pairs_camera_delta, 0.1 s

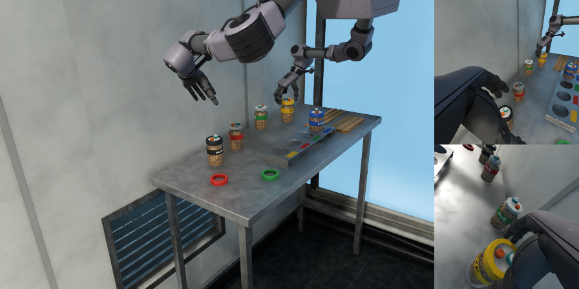R 352 -222 1910, 7 91 40, -93 21 -30, 78, tips 15 0 124, 25 93 125, 5 93 125, -11 40 66, -27 38 59. L -15 -163 1309, 55 73 42, 16 40 -90, 86, tips 16 3 124, 25 -97 126, 5 -97 126, -15 -97 122, -38 -96 106. Base. Camera 687, -7 -92 -39

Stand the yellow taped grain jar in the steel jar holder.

R: position x=+0 y=-1 z=-1 rotation rx=-2.6 ry=-26.3 rz=-11.4 grip=-1 thumb thumb_x=+0 thumb_y=+0 thumb_z=+0 index index_x=+0 index_y=+0 index_z=+0 middle middle_x=+0 middle_y=+0 middle_z=+1 ring ring_x=+0 ring_y=+0 ring_z=-1 little little_x=+0 little_y=+0 little_z=+0 | L: position x=+0 y=+0 z=+0 grip=+1 thumb thumb_x=+0 thumb_y=+0 thumb_z=+0 index index_x=+0 index_y=-1 index_z=+0 middle middle_x=+0 middle_y=+0 middle_z=+0 ring ring_x=+0 ring_y=+0 ring_z=+0 little little_x=+0 little_y=+1 little_z=+0
